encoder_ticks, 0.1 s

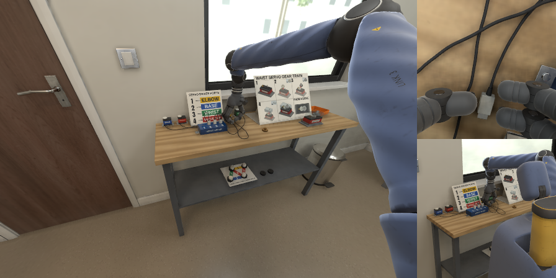R joints 122 18 -130 71 -72 39 19, 941 -191 17, -1 2 -100, -48 88 3, 19, tips 0 -21 157, 15 20 159, -15 21 159. Torso joints 339. Base. Head -2 32. Camera 146 -7 396, 84 -3 -54, -4 -100 0
3440,2255,566,2852,1223,2495,2263,19,0,-21,157,15,20,159,-15,21,159,339,0,0,2048,2024,2413

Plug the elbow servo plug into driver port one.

3434,2258,568,2856,1228,2488,2268,20,0,-22,158,15,19,159,-15,21,160,339,0,0,2048,2024,2414
